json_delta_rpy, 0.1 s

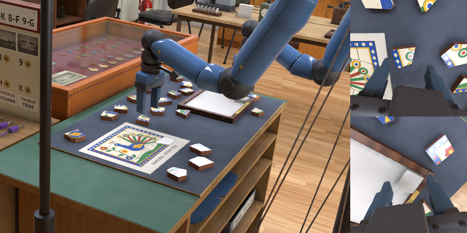R 499 -177 74, -1 -1 -100, -50 -87 1, 61. L 552 270 65, 0 -1 -100, 14 -99 1, 62. Base. Camera -601 1404 687, 62 -69 -37, -71 -70 10

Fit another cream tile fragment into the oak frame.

{"right": {"position": {"x": 3.0, "y": 29.4, "z": -0.5}, "rotation": {"roll": 0.0, "pitch": 0.2, "yaw": -3.4}}, "left": {"position": {"x": 0.7, "y": 4.4, "z": -11.1}, "rotation": {"roll": 0.2, "pitch": -0.2, "yaw": 0.4}}}
